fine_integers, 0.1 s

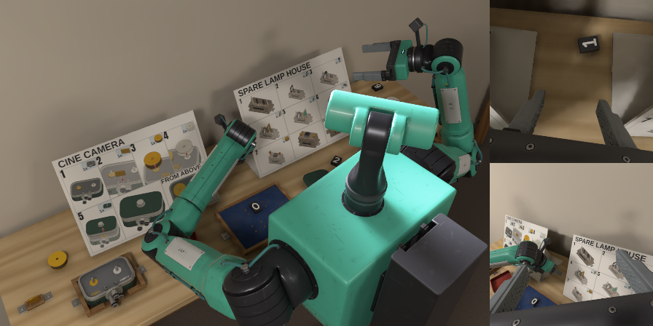R 383 -393 457, 84 47 -29, 50 -87 4, 110. L 625 -119 84, 42 -11 -90, -26 -97 -1, 66. Base. Camera -303 579 1298, 53 -44 -73, -65 -76 -2
38320,-39278,45743,-22377,-6277,-16741,11000,62469,-11919,8389,29875,-3976,6861,6567,0,0,0

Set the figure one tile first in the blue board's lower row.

38324,-39259,45776,-22371,-6294,-16752,11000,65213,-12447,7746,30123,-3040,7045,6567,8,-21,-4
